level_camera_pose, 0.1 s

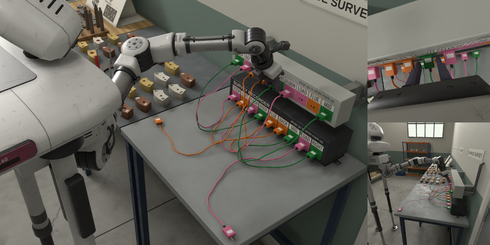R 308 733 1183, 41 86 28, 56 0 -83, 38. Base. Camera 941, 0 60 80, 100 0 0
R577683546541586528556500417038 B500500500

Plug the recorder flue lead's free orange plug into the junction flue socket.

R575680545541586529557500418038
